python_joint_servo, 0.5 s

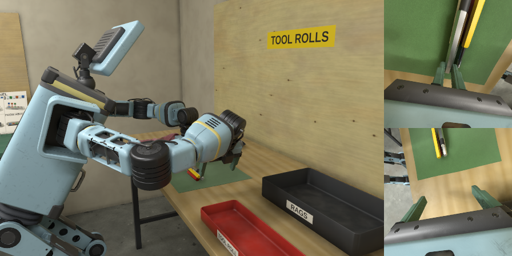R joints 102 66 -63 95 108 -86 -62, 516 -340 103, 1 47 -88, 100 -1 1, 110. L joints 113 4 -85 75 82 -92 -20, 530 -39 31, -1 -1 -100, -100 3 1, 17. Torso joints 346. Base. Camera 50 -1236 501, 37 90 -24, 92 -39 -2
right.servo_j([1.782, 1.160, -1.105, 1.660, 1.884, -1.497, -1.089])
right.gripper.move(0.110)
left.servo_j([1.977, 0.064, -1.491, 1.315, 1.430, -1.602, -0.355])
left.gripper.move(0.017)
torso.move(0.346)
base.move(0.000, 0.000, 0.000)

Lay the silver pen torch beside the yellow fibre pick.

left.servo_j([1.972, 0.064, -1.493, 1.314, 1.425, -1.597, -0.355])
left.gripper.move(0.000)
